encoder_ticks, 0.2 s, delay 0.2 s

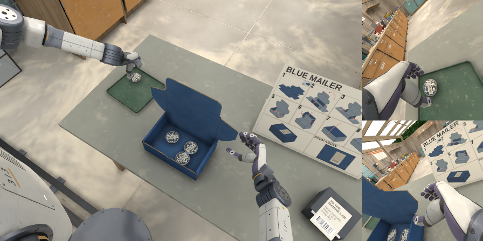R joints 52 50 -89 66 13 32 127, 614 -213 915, 1 93 -37, 100 -1 0, 60, tips 15 9 124, 21 84 125, 4 84 125, -13 85 121, -27 87 109. L joints 73 45 -112 74 37 -43 89, 642 361 840, 0 3 -100, -92 -39 -1, 71, tips 15 -4 124, 21 -89 125, 4 -90 125, -12 -90 122, -27 -91 108. Torso joints 805. Base. Camera 227 -311 1656, 38 35 -86, 67 -74 -1
2645,2612,1033,2802,2201,2408,3490,60,15,9,124,21,84,125,4,84,125,-13,85,121,-27,87,109,2877,2556,773,2888,2474,1558,3057,71,15,-4,124,21,-89,125,4,-90,125,-12,-90,122,-27,-91,108,805,0,0,2048

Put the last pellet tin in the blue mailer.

2645,2611,1032,2801,2201,2409,3491,60,16,10,124,21,84,125,4,85,125,-13,85,121,-28,87,109,2877,2541,775,2865,2497,1544,3047,70,15,-4,124,21,-90,125,4,-90,125,-12,-90,122,-27,-91,108,805,0,0,2048
